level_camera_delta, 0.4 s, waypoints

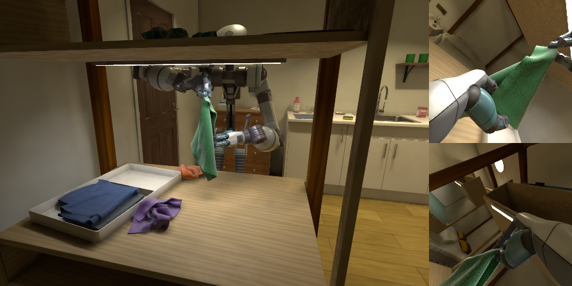R -35 86 1093, 24 57 -79, 56 -75 -37, 0, tips 20 45 152, 30 64 155, 6 63 155. L -23 300 1144, -97 11 20, 20 -1 98, 42, tips 21 -26 153, 30 -89 155, 6 -89 154. Base. Camera 1383, 0 27 96, 100 0 0

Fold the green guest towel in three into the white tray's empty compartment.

R500500500500501500500t505531487i498475489m500490493 L500501499500499501501t500501499i500500500m500500500 B501500500
